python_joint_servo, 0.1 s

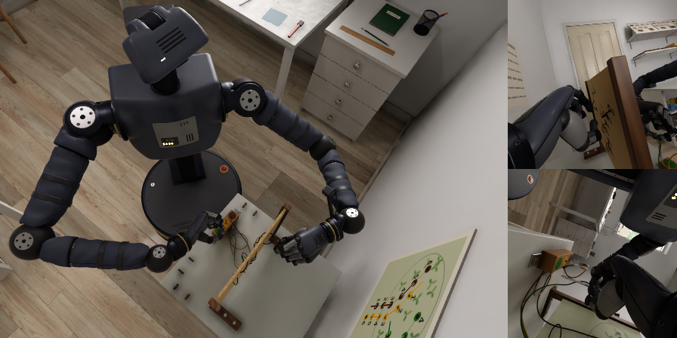R joints 76 36 -93 106 -31 44 21, 399 79 853, 22 90 -37, -97 24 0, 0, tips 18 37 107, 20 51 108, 6 44 68, -10 41 60, -21 40 54. L joints 40 50 -22 91 136 -68 -42, 517 189 969, -11 -81 -58, -40 56 -72, 8, tips 17 -31 107, 18 -63 108, 6 -44 74, -10 -40 66, -21 -39 60. Torso joints 550. Base. Camera 645 14 1791, -40 20 -89, 28 96 9
right.servo_j([1.329, 0.622, -1.618, 1.848, -0.544, 0.765, 0.361])
right.gripper.move(0.000)
right.move_thumb(0.018, 0.037, 0.107)
right.move_index(0.020, 0.051, 0.108)
right.move_middle(0.006, 0.044, 0.068)
right.move_ring(-0.010, 0.041, 0.060)
right.move_little(-0.021, 0.040, 0.054)
left.servo_j([0.692, 0.868, -0.385, 1.585, 2.381, -1.178, -0.740])
left.gripper.move(0.008)
left.move_thumb(0.017, -0.031, 0.107)
left.move_index(0.018, -0.063, 0.108)
left.move_middle(0.006, -0.044, 0.074)
left.move_ring(-0.010, -0.040, 0.066)
left.move_little(-0.021, -0.039, 0.060)
torso.move(0.550)
base.move(0.000, 0.000, 0.000)

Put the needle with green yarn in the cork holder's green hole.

right.servo_j([1.322, 0.665, -1.628, 1.908, -0.557, 0.746, 0.363])
right.move_thumb(0.018, 0.040, 0.105)
right.move_index(0.020, 0.047, 0.106)
left.move_thumb(0.017, -0.031, 0.106)
left.move_index(0.018, -0.064, 0.108)
